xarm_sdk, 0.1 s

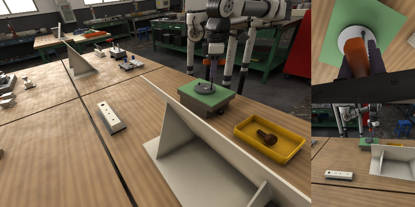R 530 285 169, 0 0 -100, 85 53 0, 17. Base. Camera 1045 574 429, -49 -66 -56, -75 65 -11
arm.set_servo_cartesian([530.2, 284.5, 169.2, 179.8, -0.1, 121.8])
arm.set_gripper_position(132)
base.move(0.0, 0.0, 0.0)

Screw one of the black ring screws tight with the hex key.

arm.set_servo_cartesian([530.4, 284.3, 167.3, 179.8, -0.1, 91.3])
arm.set_gripper_position(0)
base.move(-0.1, 0.1, 0.0)
